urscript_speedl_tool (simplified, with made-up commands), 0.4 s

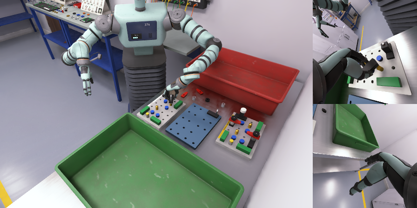R -360 591 791, 0 100 0, 8 0 -100, 81, tips 13 -10 103, 18 89 104, 3 90 105. L 66 697 820, 1 100 0, 99 -1 -15, 19, tips 13 -24 104, 21 -55 105, 5 -55 105. Base. Camera 783, -2 67 74, 100 3 0

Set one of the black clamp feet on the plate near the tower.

right: speedl(in_tool([-0.001, 0.000, 0.000, 0.00, 0.00, 0.00]), a=5)
right: rq_move(0)
right: set_thumb([0.000, 0.000, 0.000])
right: set_index([0.000, 0.000, 0.000])
right: set_middle([0.000, 0.000, 0.000])
left: speedl(in_tool([0.067, -0.150, 0.031, 0.02, -0.01, 1.03]), a=5)
left: rq_move(242)
left: set_thumb([0.000, 0.000, 0.000])
left: set_index([0.000, 0.000, 0.000])
left: set_middle([0.000, 0.000, 0.000])
set_base([0.000, 0.000, 0.000])
